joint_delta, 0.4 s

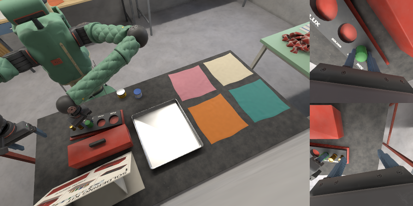R joints 112 53 -97 107 106 -96 54, 729 -270 183, 0 0 -100, 0 -100 0, 93. L joints 106 24 -102 104 103 -82 98, 710 -49 60, 0 0 -100, 34 -94 0, 33. Torso joints 450. Base. Camera 1252 117 805, -48 25 -84, 57 82 -8

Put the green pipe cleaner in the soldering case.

L498500500500498501500515 B500500500
